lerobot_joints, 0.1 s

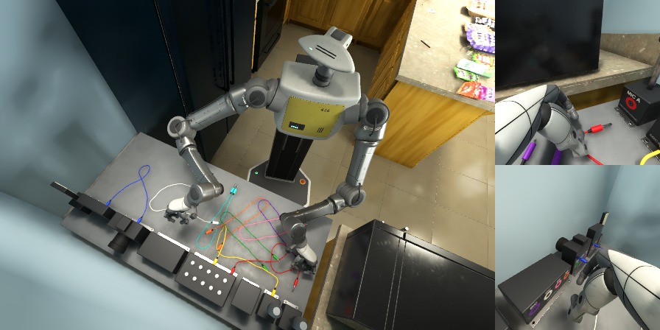R joints 23 61 -37 114 21 -101 139, 599 -485 162, 38 1 -93, 0 -100 -1, 10, tips 17 32 122, 18 70 123, 7 46 80, -11 43 71. L joints 34 12 -53 83 -12 -99 140, 679 94 57, 49 -13 -86, -25 -97 0, 10, tips 17 -32 122, 18 -70 124, 7 -47 80, -11 -43 71. Torso joints 826. Base. Camera 821 -169 1229, -47 -6 -88, -19 98 4
{"right_j1.pos": 22.9, "right_j2.pos": 61.1, "right_j3.pos": -37.3, "right_j4.pos": 113.8, "right_j5.pos": 21.1, "right_j6.pos": -101.4, "right_j7.pos": 138.6, "right_grip.pos": 10, "right_thumb_x.pos": 16.6, "right_thumb_y.pos": 32.1, "right_thumb_z.pos": 122.0, "right_index_x.pos": 17.9, "right_index_y.pos": 69.8, "right_index_z.pos": 123.4, "right_middle_x.pos": 6.8, "right_middle_y.pos": 46.5, "right_middle_z.pos": 79.9, "right_ring_x.pos": -10.9, "right_ring_y.pos": 43.4, "right_ring_z.pos": 71.1, "left_j1.pos": 34.3, "left_j2.pos": 12.1, "left_j3.pos": -53.4, "left_j4.pos": 83.3, "left_j5.pos": -11.8, "left_j6.pos": -99.4, "left_j7.pos": 139.7, "left_grip.pos": 10, "left_thumb_x.pos": 16.6, "left_thumb_y.pos": -31.8, "left_thumb_z.pos": 122.2, "left_index_x.pos": 17.9, "left_index_y.pos": -69.5, "left_index_z.pos": 123.6, "left_middle_x.pos": 7.0, "left_middle_y.pos": -47.3, "left_middle_z.pos": 79.8, "left_ring_x.pos": -10.8, "left_ring_y.pos": -43.2, "left_ring_z.pos": 71.3, "t1.pos": 825.8, "forward.pos": 0.0, "left.pos": 0.0, "turn_left.pos": 0.0}

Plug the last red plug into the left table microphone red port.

{"right_j1.pos": 22.9, "right_j2.pos": 61.1, "right_j3.pos": -37.3, "right_j4.pos": 113.7, "right_j5.pos": 21.1, "right_j6.pos": -101.3, "right_j7.pos": 138.6, "right_grip.pos": 9, "right_thumb_x.pos": 16.4, "right_thumb_y.pos": 31.4, "right_thumb_z.pos": 122.7, "right_index_x.pos": 17.8, "right_index_y.pos": 69.6, "right_index_z.pos": 123.2, "right_middle_x.pos": 6.8, "right_middle_y.pos": 46.7, "right_middle_z.pos": 80.2, "right_ring_x.pos": -10.9, "right_ring_y.pos": 43.3, "right_ring_z.pos": 70.9, "left_j1.pos": 35.2, "left_j2.pos": 11.3, "left_j3.pos": -53.5, "left_j4.pos": 79.6, "left_j5.pos": -11.4, "left_j6.pos": -96.9, "left_j7.pos": 140.2, "left_grip.pos": 10, "left_thumb_x.pos": 17.2, "left_thumb_y.pos": -31.4, "left_thumb_z.pos": 122.2, "left_index_x.pos": 17.6, "left_index_y.pos": -69.7, "left_index_z.pos": 123.4, "left_middle_x.pos": 6.9, "left_middle_y.pos": -47.5, "left_middle_z.pos": 80.0, "left_ring_x.pos": -10.8, "left_ring_y.pos": -43.5, "left_ring_z.pos": 70.6, "t1.pos": 825.8, "forward.pos": 0.1, "left.pos": 0.0, "turn_left.pos": 0.0}
